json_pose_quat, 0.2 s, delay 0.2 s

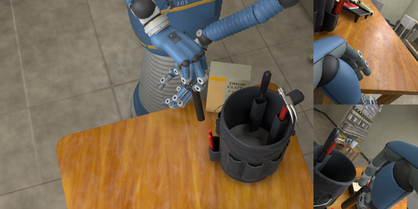R 730 -156 470, 36 9 -93, 81 47 36, 19, tips 26 52 198, 42 94 199, 11 99 199, -19 69 91. L 492 -197 78, 0 -81 -58, -99 -6 9, 60, tips 26 -32 198, 42 -118 200, 11 -118 199, -18 -65 106. Camera 1625 -503 1782, -53 12 -84, 28 96 -4
{"right": {"position": [0.730, -0.156, 0.470], "rotation": [0.137, 0.497, 0.846, 0.133], "gripper": 0.019, "thumb": [0.026, 0.052, 0.198], "index": [0.042, 0.094, 0.199], "middle": [0.011, 0.099, 0.199], "ring": [-0.019, 0.069, 0.091]}, "left": {"position": [0.492, -0.197, 0.078], "rotation": [0.342, 0.662, -0.594, 0.303], "gripper": 0.060, "thumb": [0.026, -0.032, 0.198], "index": [0.042, -0.118, 0.200], "middle": [0.011, -0.118, 0.199], "ring": [-0.018, -0.065, 0.106]}}

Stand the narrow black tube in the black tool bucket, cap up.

{"right": {"position": [0.777, -0.081, 0.526], "rotation": [0.130, 0.497, 0.843, 0.160], "gripper": 0.005, "thumb": [0.028, 0.067, 0.193], "index": [0.041, 0.087, 0.197], "middle": [0.010, 0.091, 0.196], "ring": [-0.019, 0.068, 0.091]}}
